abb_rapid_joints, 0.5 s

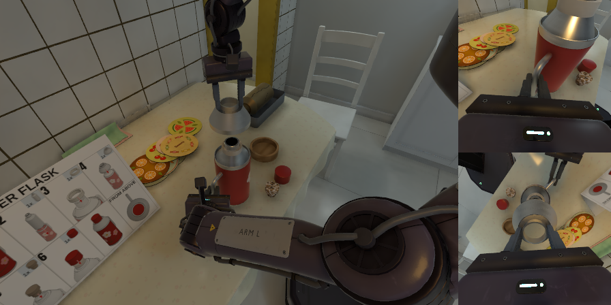R joints 107 21 -118 85 -70 18 -142, 538 -110 355, 0 0 -100, 90 43 0, 51. L joints 49 18 -82 37 -31 41 -156, 570 16 127, 13 -87 -47, -99 -15 0, 11. Torso joints 909. Base. Camera 415 413 689, 17 -70 -70, -98 -20 -4
T_ROB_R: MoveAbsJ [107.4,21.0,-118.2,84.9,-69.5,17.9,-142.2], vmax, fine, tool0;
T_ROB_R: g_MoveTo 50.6;
T_ROB_L: MoveAbsJ [49.0,17.6,-82.3,36.8,-31.4,40.8,-155.7], vmax, fine, tool0;
T_ROB_L: g_MoveTo 11.3;
Set_torso [908.8];
Set_base [0.0,0.0,0.0];

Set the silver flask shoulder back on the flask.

T_ROB_R: MoveAbsJ [101.1,14.2,-121.1,82.4,-63.2,14.1,-151.2], vmax, fine, tool0;
T_ROB_R: g_MoveTo 41.2;
T_ROB_L: MoveAbsJ [48.9,17.7,-82.3,37.0,-31.3,40.8,-155.8], vmax, fine, tool0;
T_ROB_L: g_MoveTo 0.0;
